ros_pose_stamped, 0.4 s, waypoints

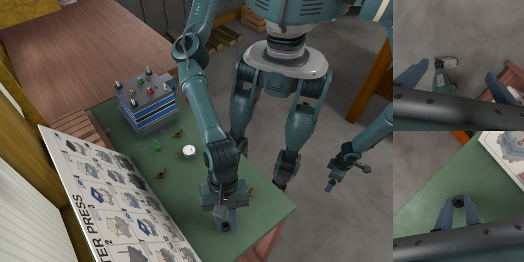R 617 41 879, 28 19 -94, 55 -83 0, 21. L 97 327 495, -1 -1 -100, 99 -17 -1, 110. Camera 853 134 1533, -55 -35 -75, -46 88 -7
right_pose: {position: {x: 0.6174, y: 0.0413, z: 0.8793}, orientation: {x: -0.943, y: -0.283, z: -0.166, w: 0.050}}
right_gripper: {position: 0.0211}
left_pose: {position: {x: 0.0967, y: 0.3275, z: 0.4952}, orientation: {x: 0.765, y: 0.644, z: -0.005, w: 0.001}}
left_gripper: {position: 0.1100}

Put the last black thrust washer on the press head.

right_pose: {position: {x: 0.5453, y: -0.0455, z: 0.9660}, orientation: {x: -0.914, y: -0.368, z: -0.161, w: 0.065}}
right_gripper: {position: 0.0000}
left_pose: {position: {x: 0.0966, y: 0.3275, z: 0.4952}, orientation: {x: 0.765, y: 0.644, z: -0.005, w: 0.001}}
